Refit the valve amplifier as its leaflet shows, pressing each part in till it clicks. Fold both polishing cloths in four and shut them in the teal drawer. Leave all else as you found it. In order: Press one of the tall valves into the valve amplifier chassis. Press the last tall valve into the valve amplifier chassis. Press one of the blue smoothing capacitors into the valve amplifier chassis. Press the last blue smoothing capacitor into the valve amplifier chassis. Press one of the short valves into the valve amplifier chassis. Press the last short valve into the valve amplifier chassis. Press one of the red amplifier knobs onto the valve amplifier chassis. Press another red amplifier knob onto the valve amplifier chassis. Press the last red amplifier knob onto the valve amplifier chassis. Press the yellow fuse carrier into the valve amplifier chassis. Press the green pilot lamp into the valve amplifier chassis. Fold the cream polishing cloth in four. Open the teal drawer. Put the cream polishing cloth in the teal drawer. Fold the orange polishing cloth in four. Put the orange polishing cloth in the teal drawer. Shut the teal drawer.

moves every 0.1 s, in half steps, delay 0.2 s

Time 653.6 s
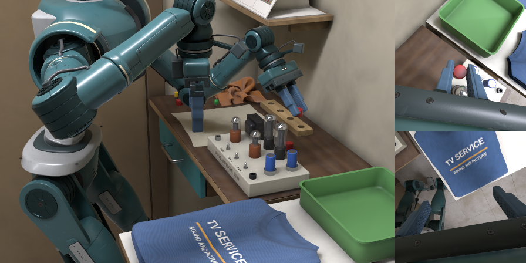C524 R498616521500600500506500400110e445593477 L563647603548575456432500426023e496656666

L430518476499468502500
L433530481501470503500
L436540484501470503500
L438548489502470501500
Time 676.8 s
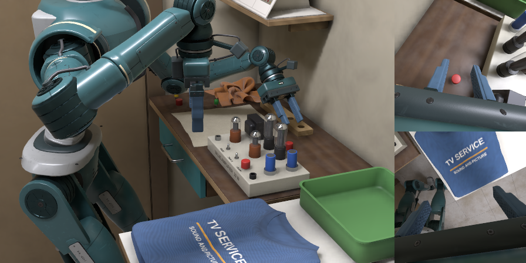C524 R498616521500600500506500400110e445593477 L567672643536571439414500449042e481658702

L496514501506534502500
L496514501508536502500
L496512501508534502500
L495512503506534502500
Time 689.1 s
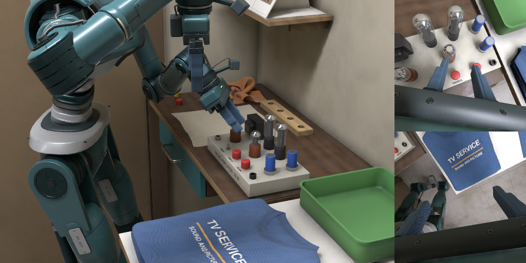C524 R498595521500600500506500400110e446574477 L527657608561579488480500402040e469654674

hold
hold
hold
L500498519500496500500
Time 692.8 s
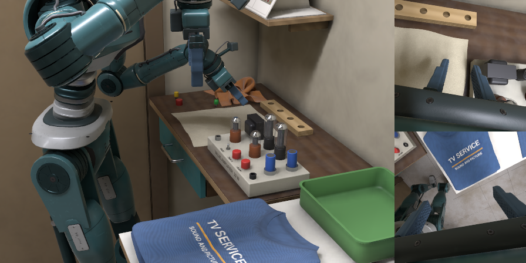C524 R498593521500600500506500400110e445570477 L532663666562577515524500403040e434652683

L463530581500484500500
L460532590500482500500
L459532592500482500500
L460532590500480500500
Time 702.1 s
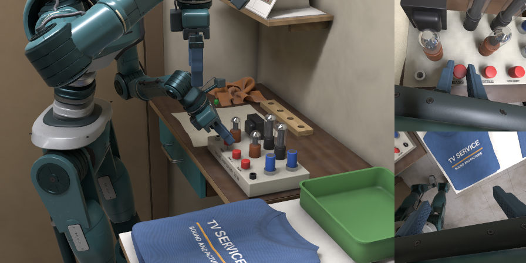C524 R498593521500600500506500400110e445570477 L522676623563577509515499401023e448654678

hold
L500500500
L500502500
L500506500
L500510500
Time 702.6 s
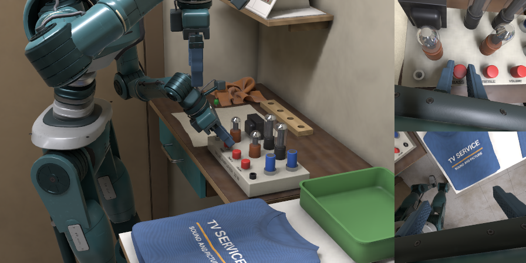C524 R498593521500600500506500400110e445570477 L522677623563577509515499401023e447654679

L498512499501500503500
L498512499
L498514499
L497520501499500504500
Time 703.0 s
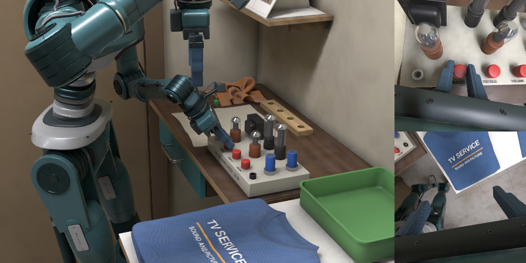C524 R498593521500600500506500400110e445570477 L522678623563577509515500401023e447654679

L497524501
L497526501
L498528499
hold
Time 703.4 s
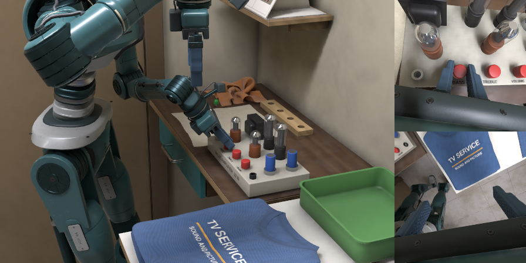C524 R498593521501600500506500400110e445570477 L522679623563577509515499401023e447654679

hold
L498520499
L498512499501502504500
L498504499501502503500
L498498499502500501500
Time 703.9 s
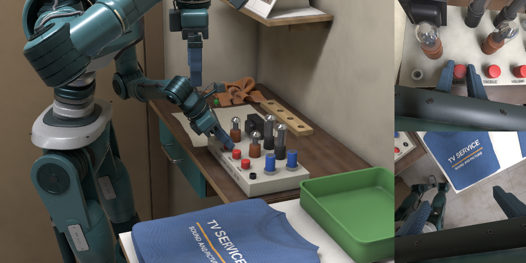C524 R498593521500600500506500400110e445570477 L522679623564577509515499401023e447654679

L498496499
hold
hold
L498498499500500500515
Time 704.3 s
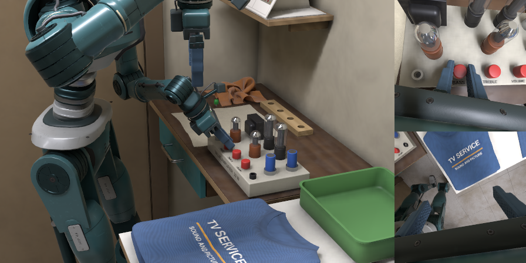C524 R498593521500600500506500400110e445570477 L522679623564577509515499401023e446654679

L498500499
L499502502502500501500
hold
L500500500
hold
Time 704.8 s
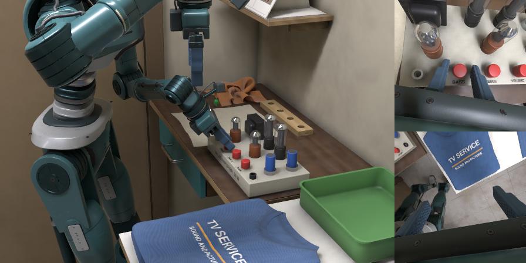C524 R498593521500600500506500400110e445570477 L521678623564576509515499401038e446654679

hold
hold
L494482498e506498502
L487462500e508498502
L480450517500494500500e508498509
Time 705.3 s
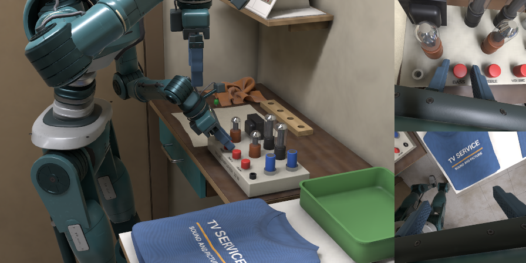C524 R498593521500600500506500400110e445570477 L521678623564577510515500401038e446654679

L476454538500486500500e498498514
L473468567500474500500e480496525
L475488588500466500500
L478498600500464500500
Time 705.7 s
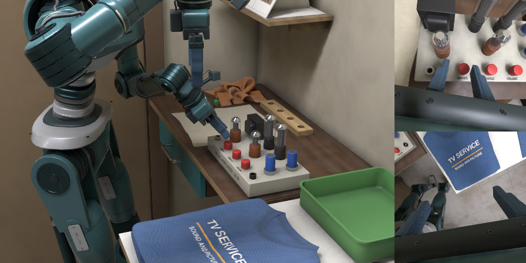C524 R498593521500600500506500400110e445570477 L518669626563577512519500402038e447653681

L483502602500464500500
L495508599502462501500
L505514598502462501500e485490529
L512516598500464500500e491490529
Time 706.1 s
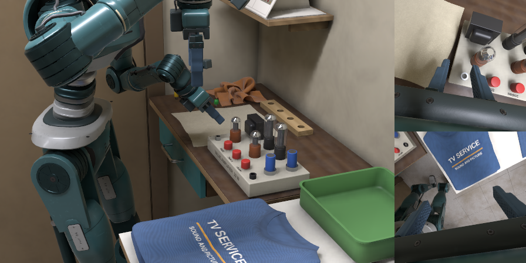C524 R498593521500600500506500400110e445570477 L513668646558577527543499410038e439651688

L514516596500464500500e492492525
L514516596500462500500e495494517
L511516593502464501500
L499514592500468500500
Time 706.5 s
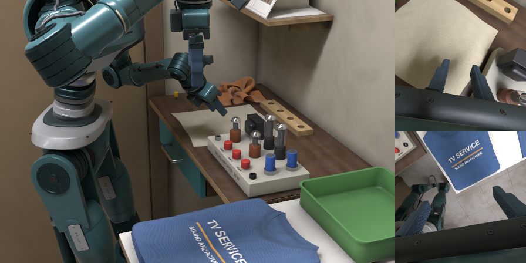C524 R498593521500600500506500400110e445570477 L515671664550577540563499422038e436649694

L487512588500472500500
L487506555500482500500
L496502520
L500500500
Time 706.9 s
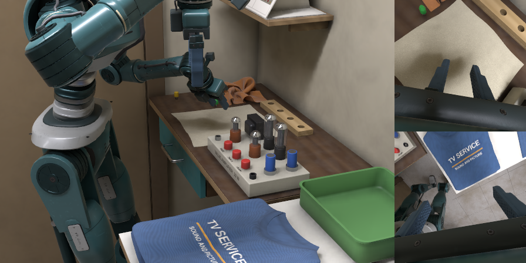C524 R498593521500600500506500400110e445570477 L515674686537577552582500442038e433648698

L501500498
hold
hold
L482504536500490500500
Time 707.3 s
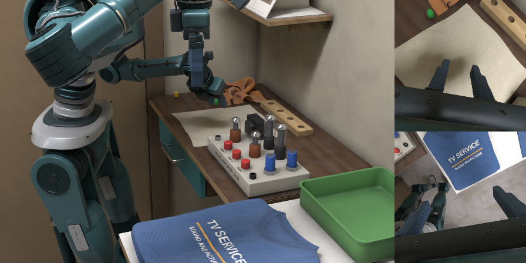C524 R498593521500600500506500400110e445570477 L515674689535577553583500445038e432647698

L462508574500482500500e459476531
L453510592500478500500e448468538
L453508592500476500500e451468531
L453508590502476501500e451470523
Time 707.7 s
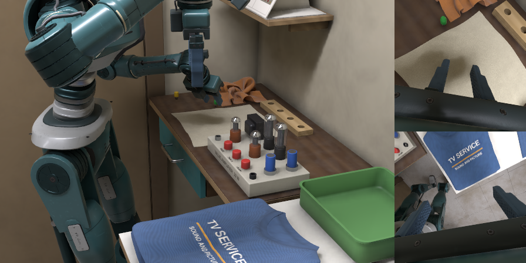C524 R498593521500600500506500400110e445570477 L510675698531577556588500452038e428645701

L451508590502476501500e452472519
L450508587500478500500e453472517
L448504587500480500500e454470515
L445502583500482500500e453466511
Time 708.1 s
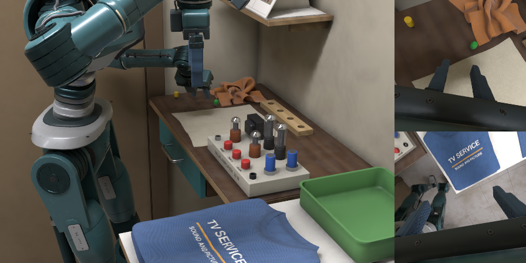C524 R498593521500600500506500400110e445570477 L500677718521577561595500467038e418639707

L441500582500482500500e452464506
L442500580500484500500e455466505
L442500578500484500500e460468502
L453500565502486501500e468476501
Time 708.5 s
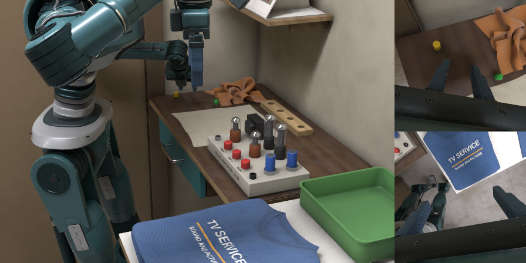C524 R498593521500600500506500400110e445570477 L490678733514577562598500479038e408632709

L464500548502490501500
L482500524
hold
hold
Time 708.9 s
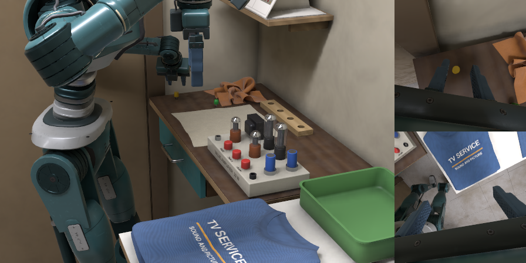C524 R498593521500600500506500400110e445570477 L479677748507577564599500489038e401626710

L500500500
L500502500
L500508500
L499514502500500500497
L499522502
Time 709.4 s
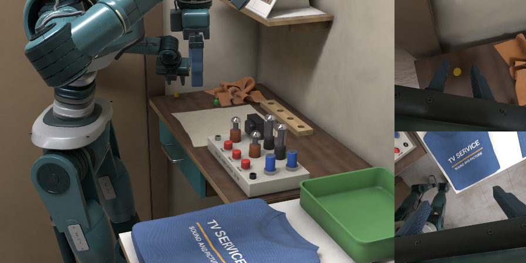C524 R498593521500600500506500400110e445570477 L479678748507576564599500489038e401626709

L499530502
L501532504
L501532504500500500497
L499526504
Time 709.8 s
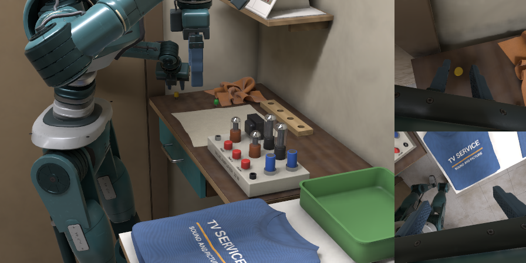C524 R498593521500600500506500400110e445570477 L479682749507577564599500489035e401627708

L499520502e502502501
Le501498504
hold
L500500500
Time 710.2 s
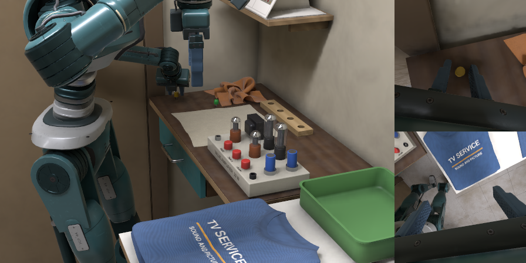C524 R498593521500600500506500400110e445570477 L479688749507577564599500489032e402629708

hold
L500500500500500500468
hold
hold
hold
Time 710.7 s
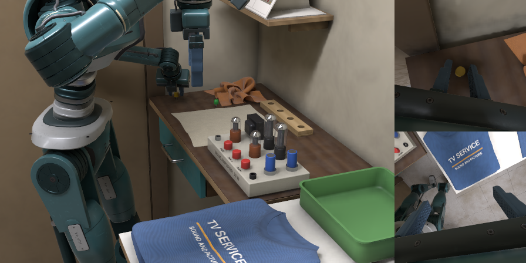C524 R498593521500600500506500400110e445570477 L479688749507577564599500489025e402628708

hold
hold
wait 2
L501480498
L504460493
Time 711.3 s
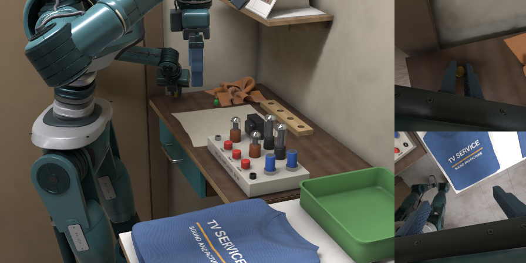C524 R498593521500600500506500400110e445570477 L479688749507577564599500489014e402628708

L514450475500504500500
L528454456500510500500
L542470438500516500500e518508510
L552486426500520500500e531516509
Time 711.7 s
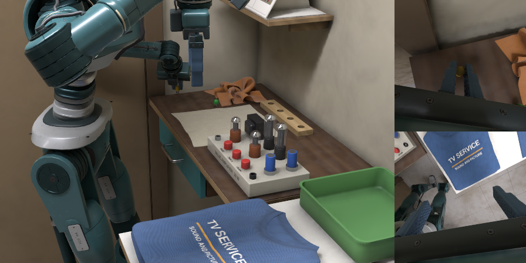C524 R498593521500600500506500400110e445570477 L481680746509577564599500487014e402628708

L557494417500522500500e538522505
L559496418500522500500
L558496415500524500500
L554494414500526500500
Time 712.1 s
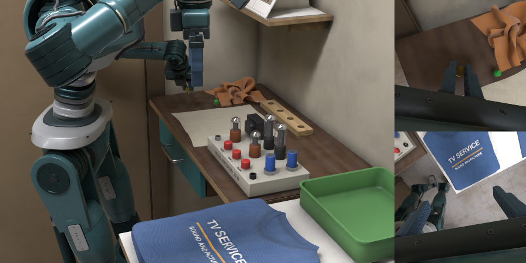C524 R498593521500600500506500400110e445570477 L490677732517576562597500474014e407631710

L549492410498530499500e538520499
L545490409498534499500e537516501
L543488407500536500500e539518497
L542488406500536500500e541522490
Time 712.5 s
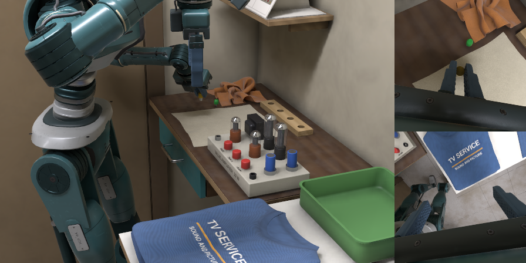C524 R498593521500600500506500400110e445570477 L503675711530576557589500454014e416636709

L542488406500534500500e544522486
L541488408498534499500e545522483
L533486406498534499500e541522481
L521486404500534500500e534520479
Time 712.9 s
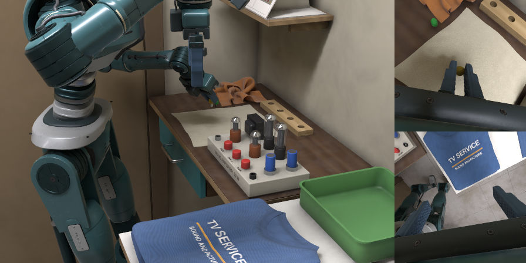C524 R498593521500600500506500400110e445570477 L511673691543576548574500433014e425641707

L506484399500534500500e527518475
L496484398500534500500e521516473
L491484399499532502500e520518470
L491484401499532502500e521518467
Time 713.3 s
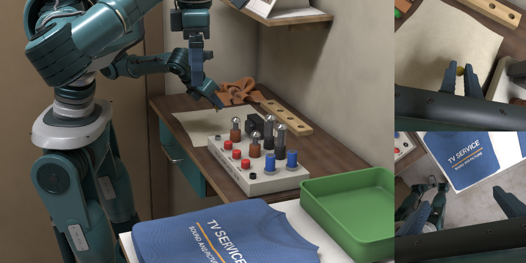C524 R498593521500600500506500400110e445570477 L515670673553576538558500419014e432645702

L491484399498532499500e522518463
L494486398498532499500
L505492401500530500500
L518498401500528500500
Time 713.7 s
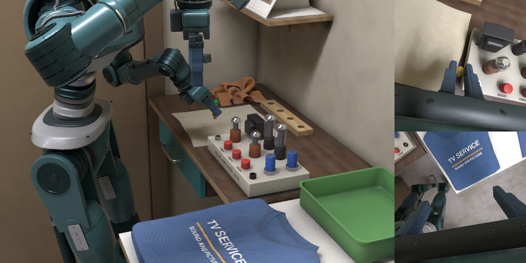C524 R498593521500600500506500400110e445570477 L513666650560576522535500406014e437649695

L528502402500526500500
L532504403500524500500e551510444
L533504401498524499500e553506445
L532504403497524501500
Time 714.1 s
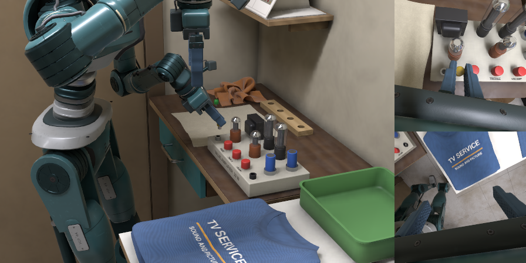C524 R498593521500600500506500400110e445570477 L517666629564576511516501401014e444653683

L532502403499522502500
L536502404500518500500e549496438
L537500407498514499500e556490442
L538500409498512499500e558484442
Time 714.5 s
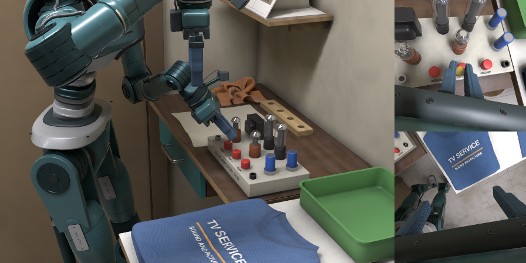C524 R498593521500600500506500400110e445570477 L524666608564577500500500400014e454654671

L538504411500512500500e557480444
L534508416500512500500e555476450
L529516434e543480463
L519522458e532484478
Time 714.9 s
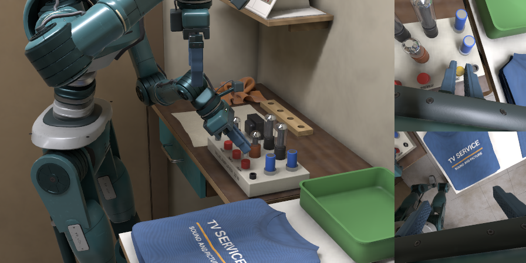C524 R498593521500600500506500400110e445570477 L532667589564577494491501400014e466651658

L510516480e517492493
Le507496498
L500502500
hold
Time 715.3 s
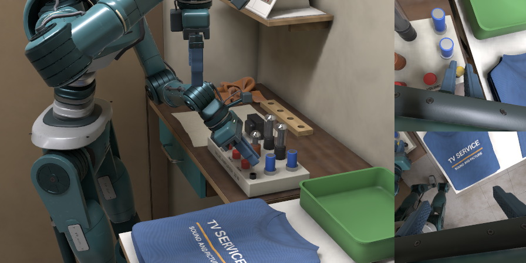C524 R498593521500600500506500400110e445570477 L535670580564577493489500401014e473647652

hold
L500506500
L498510499
L498514499
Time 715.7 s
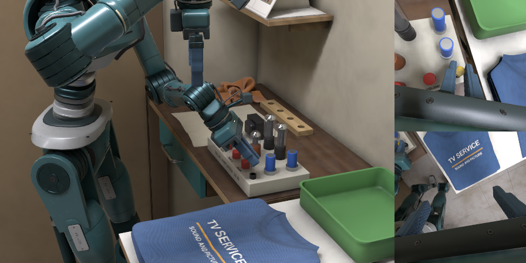C524 R498593521500600500506500400110e445570477 L535670580564577493489500401014e473647652

L500512500
L500508500
hold
hold
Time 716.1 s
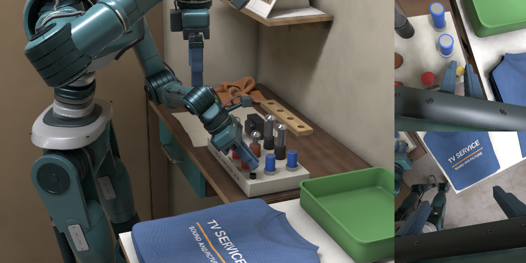C524 R498593521500600500506500400110e445570477 L535673580564577493489500401014e472647652

hold
L502502501
L502504501
L502508501
L500510500
L500510500
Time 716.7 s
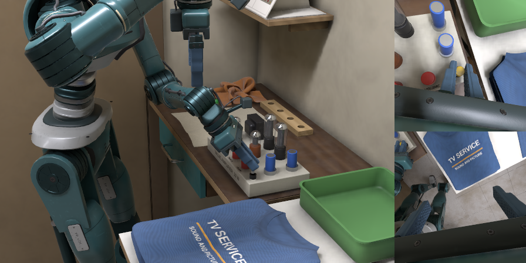C524 R498593521500600500506500400110e445570477 L535673580564577493489500401014e472647653

hold
L499506502
hold
hold
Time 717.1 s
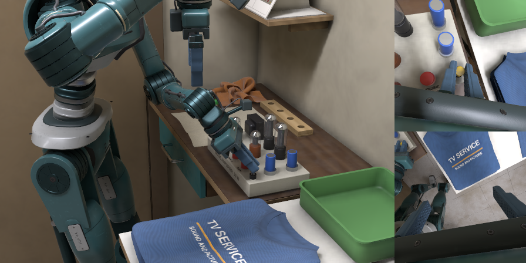C524 R498593521500600500506500400110e445570477 L535675580564576492489500401014e472648653

L499508502
L499510502
L499516502501500503500
L499520502
L499522502501500504500
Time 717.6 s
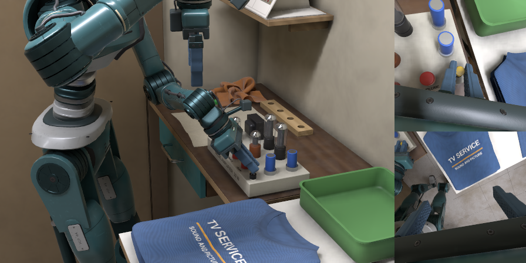C524 R498593521500600500506500400110e445570477 L535675580564576492489500401014e472648653

L497526501
L497526501
L497528501
hold
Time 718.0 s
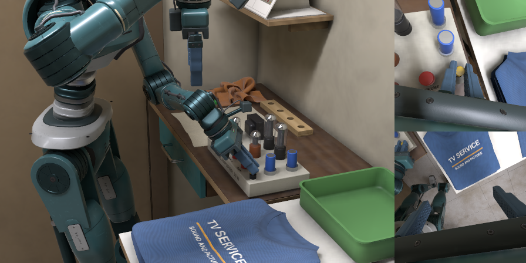C524 R498593521501600500506500400110e445570477 L535676580564576492489499401014e472648653

hold
L497524501502500507500
L497526501
L497528501
L497530501
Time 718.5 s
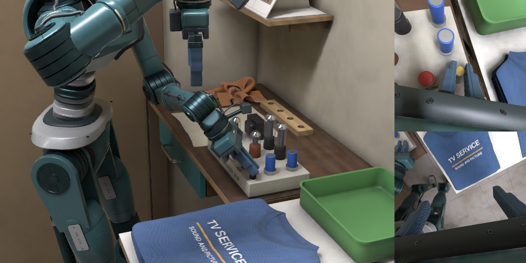C524 R498593521500600500506500400110e445570477 L535677580564576492489500401014e472648653

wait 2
L497522501
L497514501501500504500
L499506502499500502500
L499498502500500500500
L499496502
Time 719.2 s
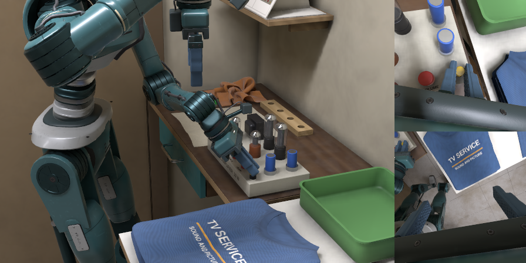C524 R498593521500600500506500400110e445570477 L535677580564577493489500401014e472648653

hold
hold
L499498502500500500520
L499500502
L498502499
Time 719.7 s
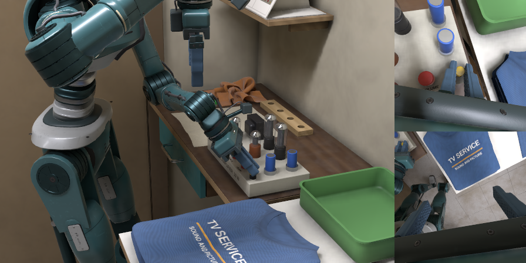C524 R498593521500600500506500400110e445570477 L535677580564577492489500401014e471648653

hold
hold
hold
hold
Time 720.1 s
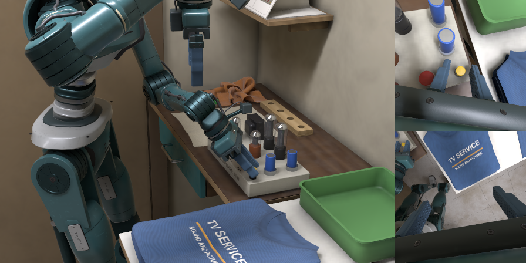C524 R498593521500600500506500400110e445570477 L535677580564577493489500401034e471648653

hold
L494480500
L486462504
L476450522500496500500e498502512
L472454544500492500500e494506525
L469472568500486500500e483514543
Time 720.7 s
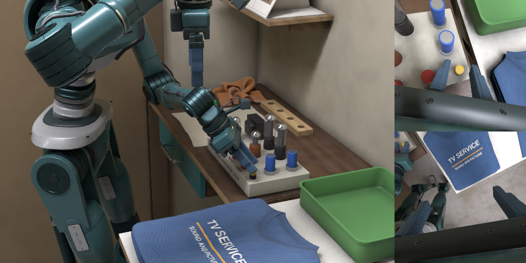C524 R498593521500600500506500400110e445570477 L534674580564577492489500401034e471648653

L468490589500482500500
L469498599500480500500
L471500600500480500500
L471502600502478501500
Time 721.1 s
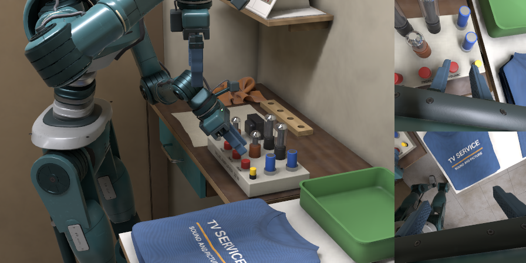C524 R498593521500600500506500400110e445570477 L527667594564577498497499400034e468651661

L471502602502476501500
L469500601500474500500e462500563
L469502601501472498500e462496562
L469502599502470501500e459494558
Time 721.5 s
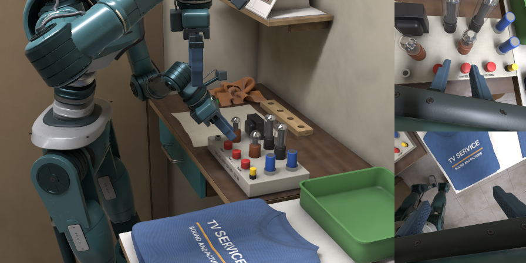C524 R498593521500600500506500400110e445570477 L521667615563577508513499401034e459653675

L469502599502470501500e458490556
L473504601500470500500e457486558
L481506601500470500500e459484557
L496510601502468501500e470482551
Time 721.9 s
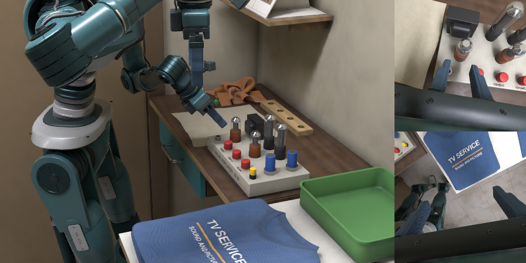C524 R498593521500600500506500400110e445570477 L515667636561577521533500406034e450651688

L510516602502468501500e478482543
L519518602500468500500e484482539
L519518602500466500500e487482536
L520518598500466500500
